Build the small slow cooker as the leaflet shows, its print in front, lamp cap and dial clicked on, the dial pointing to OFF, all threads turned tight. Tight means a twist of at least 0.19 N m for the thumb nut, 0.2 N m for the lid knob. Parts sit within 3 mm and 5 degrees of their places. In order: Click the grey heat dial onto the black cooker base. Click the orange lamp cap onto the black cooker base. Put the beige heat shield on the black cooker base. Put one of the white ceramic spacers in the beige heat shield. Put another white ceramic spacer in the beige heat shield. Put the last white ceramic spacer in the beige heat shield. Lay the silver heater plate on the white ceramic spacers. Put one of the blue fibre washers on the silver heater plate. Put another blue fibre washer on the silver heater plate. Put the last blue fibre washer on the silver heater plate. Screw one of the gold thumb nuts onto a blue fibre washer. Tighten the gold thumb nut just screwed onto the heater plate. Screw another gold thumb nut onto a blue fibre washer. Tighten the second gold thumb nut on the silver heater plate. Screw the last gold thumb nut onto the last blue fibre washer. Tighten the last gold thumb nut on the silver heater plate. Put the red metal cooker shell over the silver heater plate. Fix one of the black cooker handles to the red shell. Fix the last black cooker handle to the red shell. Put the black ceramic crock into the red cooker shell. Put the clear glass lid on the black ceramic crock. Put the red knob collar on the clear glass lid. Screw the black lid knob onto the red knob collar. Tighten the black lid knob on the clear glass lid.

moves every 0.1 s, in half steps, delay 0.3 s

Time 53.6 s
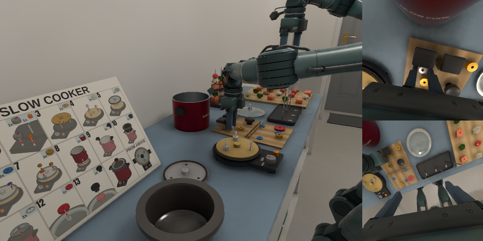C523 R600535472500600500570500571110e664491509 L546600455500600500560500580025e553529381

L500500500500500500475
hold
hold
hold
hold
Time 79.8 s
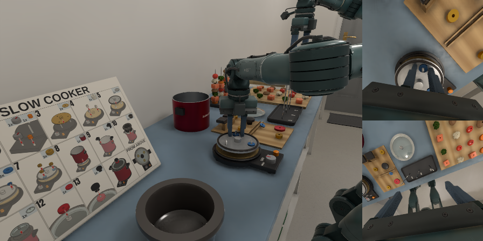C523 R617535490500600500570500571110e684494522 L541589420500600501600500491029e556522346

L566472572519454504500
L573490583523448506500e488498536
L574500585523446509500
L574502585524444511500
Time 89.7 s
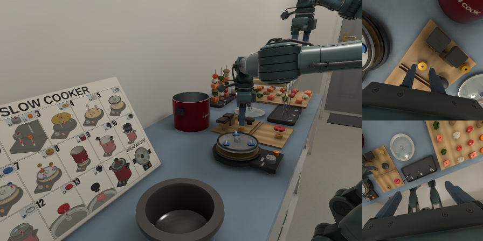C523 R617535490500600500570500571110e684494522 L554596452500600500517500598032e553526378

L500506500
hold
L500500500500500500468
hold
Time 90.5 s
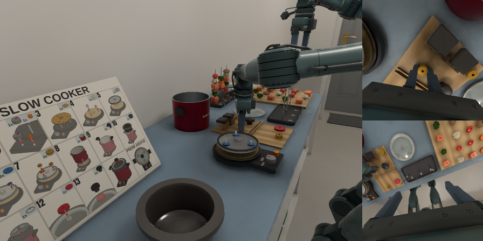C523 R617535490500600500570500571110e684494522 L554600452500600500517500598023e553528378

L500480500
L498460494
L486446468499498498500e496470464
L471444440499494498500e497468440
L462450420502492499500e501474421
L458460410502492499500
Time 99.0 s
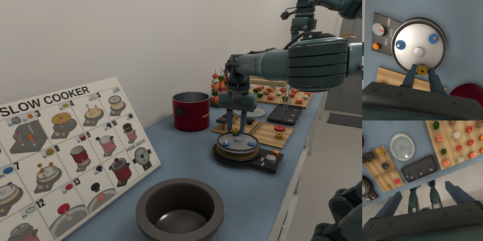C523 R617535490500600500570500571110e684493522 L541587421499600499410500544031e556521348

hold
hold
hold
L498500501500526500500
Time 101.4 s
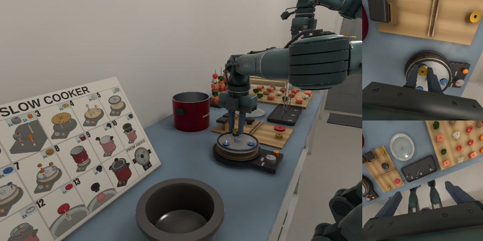C523 R617535490499600500570500571110e684493522 L541587421499600500560501420023e556521347

L497502499499614498500
L498502501500614500500
L498502501500616500500
L498502501499616498500
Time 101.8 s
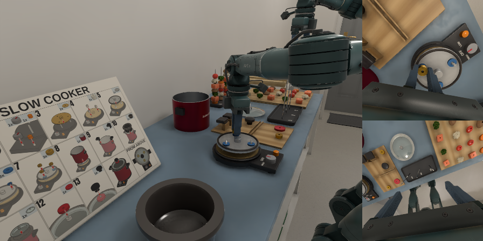C523 R617535490499600500570500571110e684493522 L541587421499600500481500402023e556520348

L498502501499616498500
L498502501500590500500e498494504
L498502501500546500500
hold
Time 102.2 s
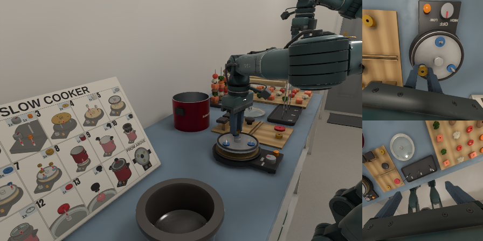C523 R617535490499600500570500571110e684493522 L541587421499600500414499449023e556521347

hold
hold
L498502501500500500510
L498502501500500500509
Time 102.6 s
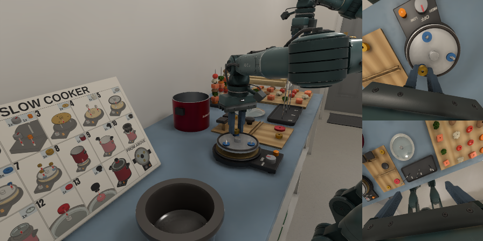C523 R617535490499600500570500571110e684493522 L541587421499600500405499468023e556520348

hold
hold
L500498500500474500500
L500498500500428500500
L500500500501396502500
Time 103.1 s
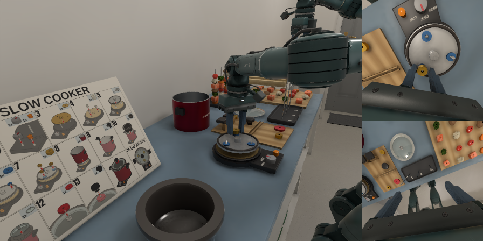C523 R617535490500600500570500571110e684493522 L541588421499600500405499468032e556520348

L500500500501386502500
L500500500501384502500
L500500500501384502500e498494501
L500500500500384500500
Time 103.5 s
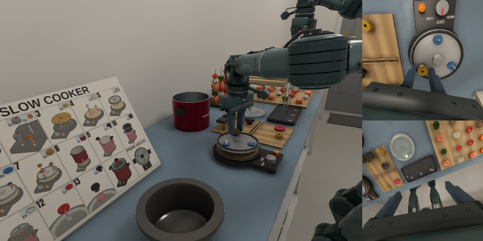C523 R617535490500600500570500571110e684493522 L541587421499600500436499424032e556521347

L501500502500384500500
L500500500501384502500
L500500500501384502500
L500500500500384500500
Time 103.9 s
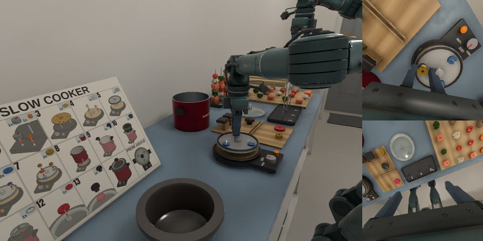C523 R617535490500600500570500571110e684493522 L541587421499600500515500401032e556520348

L500500500500384500500e498494504
L500500500501384502500
L500500500501384502500
L500500500500384500500
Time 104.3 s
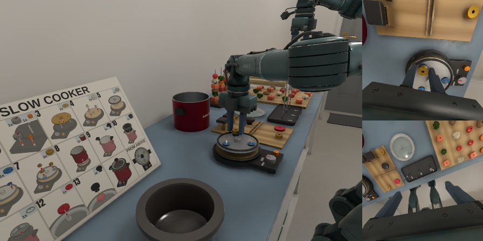C523 R617535490500600500570500571110e684493522 L541587421500600500583500445032e556521348

L500500500500382500500
L500500500501384502500
L500500500501384502500e500500500
L500500500500384500500
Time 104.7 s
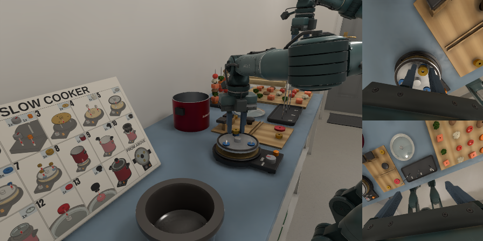C523 R617535490500600500570500571110e684493522 L541587421499600500597501526032e556521348

L500500500500382500500
L500502500501382502500e500500500
L500500500501384502500
L500500500501384502500
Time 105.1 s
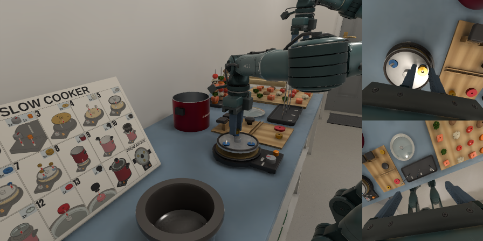C523 R617535490500600500570500571110e684493522 L541587421500600500535500594032e556522348

L499500498500384500500
L500500500501384502500e498494501
L500500500501384502500
L500498500501410502500
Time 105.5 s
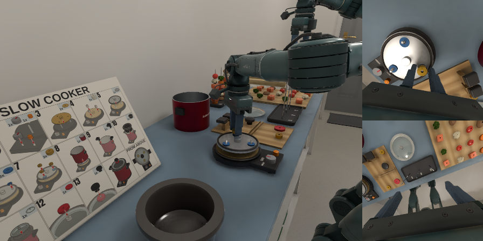C523 R617535490500600500570500571110e684493522 L541588421499600500462500592032e556522347

L502500499500454500500
hold
hold
hold
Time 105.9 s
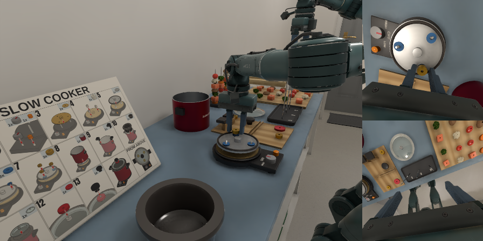C523 R617535490500600500570500571110e684493522 L541587421499600500411499545032e556521347

L500500500500500500488
hold
hold
hold
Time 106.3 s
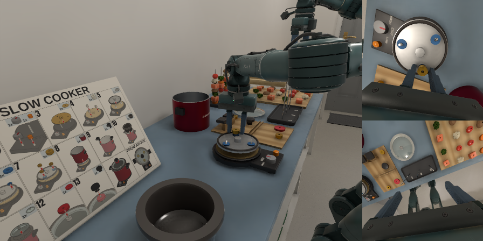C523 R617535490500600500570500571110e684493522 L541588421499600500410499544030e556522347

L498500501500526500495
L498500501499574498495
L498500501499610498500
L498500501499622498500e500498500
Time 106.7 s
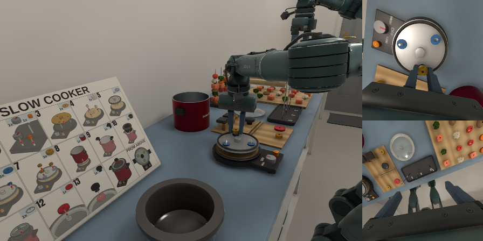C523 R617535490500600500570500571110e684493522 L541588421499600500413499549023e556522347

L500500500499620498500
L500500500499618498500
L500500500499616498500e498494504
L500500500499616498500
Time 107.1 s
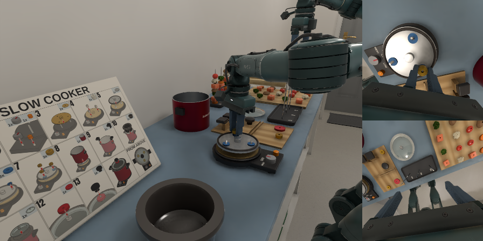C523 R617534490499600500570500571110e684493522 L541588421499600500477499597023e556522347

L498500501499616498500
L498500501497616499500
L500500500497616499500
L500500500499614498500e499498503
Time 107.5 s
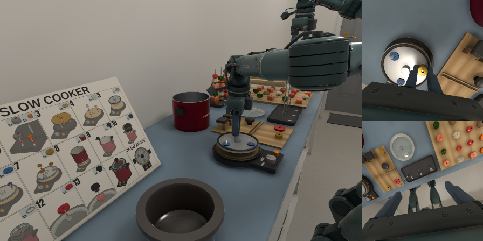C523 R617535490500600500570500571110e684493522 L541588421499600501558500582023e556521347

L500500500499614498500
L498500501499616498500
L498500501499616498500e498494501
L498500501499616498500
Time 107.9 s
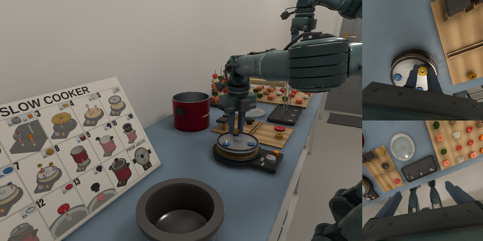C523 R617534490499600500570500571110e684493522 L541588421499600500599501512023e556521347

L498500501499616498500
L498500501499616498500
L498500501500614500500
L498500501499614498500e498492501
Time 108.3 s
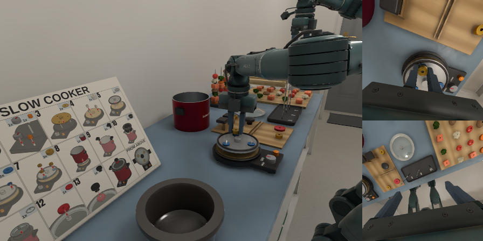C523 R617535490500600500570500571110e684493522 L541588421499600500575500434023e556521348

L498500501499616498500
L498500501499616498500
L498500501499616498500
L498500501499614498500
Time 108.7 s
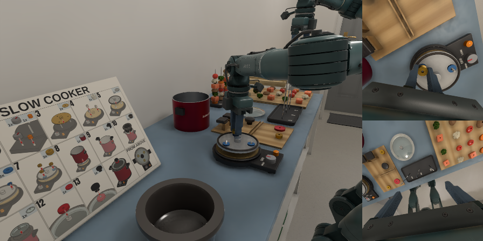C523 R617535490499600500570500571110e684493522 L541588421499600500490500400023e556520348

L498500501500614500500
L498500501500614500500e498492501
L498500501500592500500
L498500501500546500500
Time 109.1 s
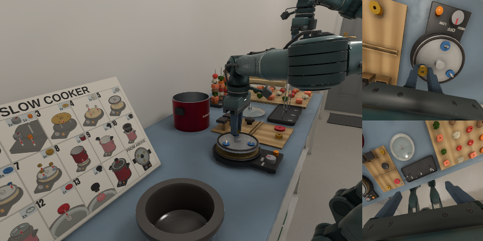C523 R617535490500600500570500571110e684493522 L541588421499600500427499432023e556521348

hold
hold
L498500501500500500510
L498500501500500500509
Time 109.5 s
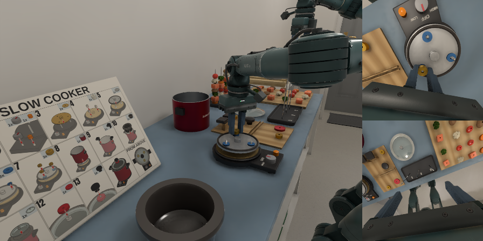C523 R617535490500600500570500571110e684493522 L541588421499600500405499467023e556520348

hold
hold
L502500499500492500500
L502500499500452500500
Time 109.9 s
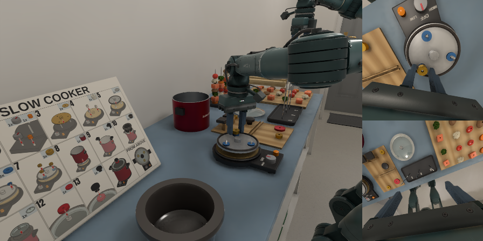C523 R617535490500600500570500571110e684493522 L541588421499600500405499468032e556520348

L500500500500410500500
L500500500500388500500
L500500500501384502500
L500500500501384502500e500500500
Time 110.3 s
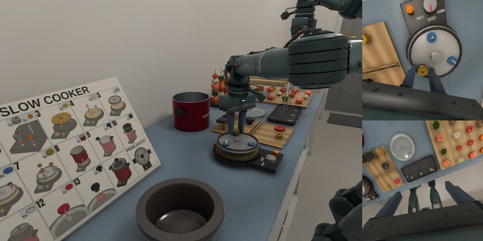C523 R617535490500600500570500571110e684493522 L541588421499600500421499439032e556520348

L500500500501384502500
L500500500501384502500
L500500500501384502500e498496501
L500500500500384500500
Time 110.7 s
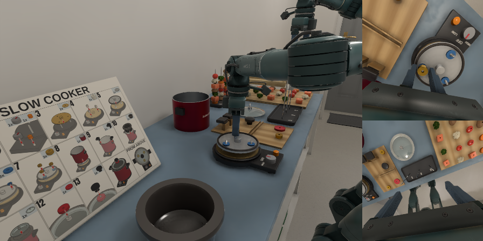C523 R617535490499600500570500571110e684493522 L541588421499600500493500400032e556521348

L500498500500384500500
L500500500501384502500
L500500500501384502500
L500500500501382502500e500500500
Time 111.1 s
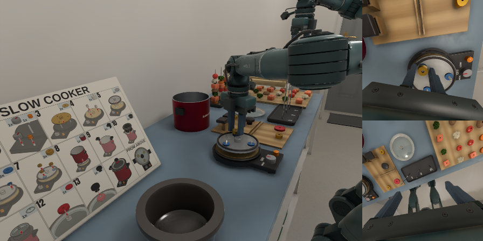C523 R617535490500600500570500571110e684493522 L541588421499600500577500436032e556521348

L500500500500384500500
L500500500500384500500
L500500500501384502500e500500500
L500500500501384502500
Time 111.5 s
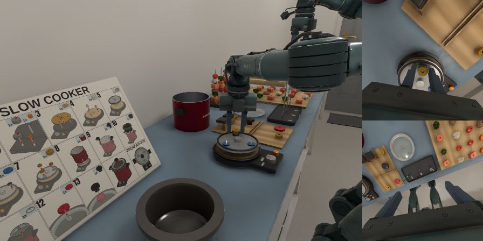C523 R617535490500600500570500571110e684493522 L541588421499600500599501515032e556521348

L500500500501384502500
L499500498500384500500e498496501
L500500500501382502500
L500498500501384502500
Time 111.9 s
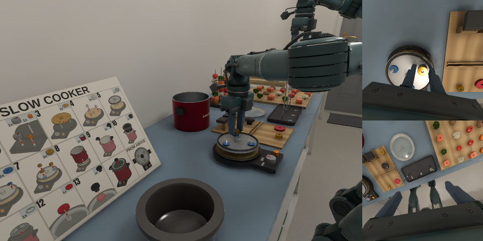C523 R617535490500600500570500571110e684493522 L541588421499600500563501578032e556522347

L500500500501384502500
L500500500500384500500
L500500500500384500500
L500500500501384502500e500496500
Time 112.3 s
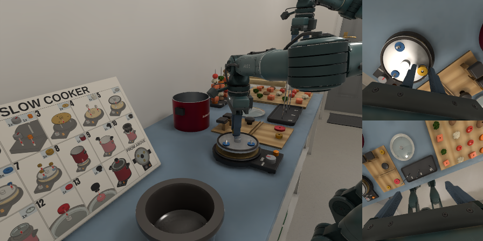C523 R617535490500600500570500571110e684493522 L541588421499600500483500599032e556522347

L500500500501392502500
L500500500501430502500
hold
L500500500500496500500
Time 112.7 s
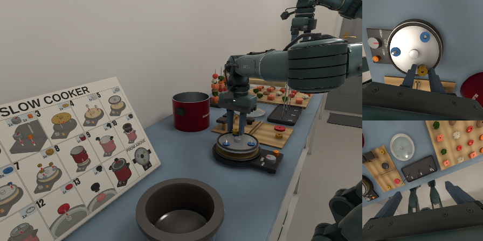C523 R617534490499600500570500571110e684493522 L541587421499600500416499554032e556521347

hold
L500498500500500500488
hold
hold
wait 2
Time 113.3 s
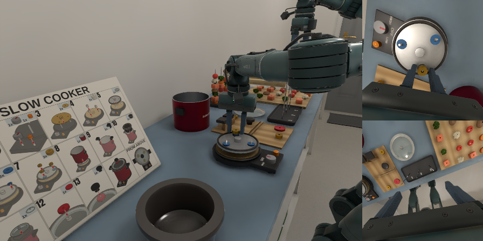C523 R617535490500600500570500571110e684493522 L541587421499600500410499544032e556522347

hold
hold
L498500501500500500494
L498500501500508500500
L498500501500550500500
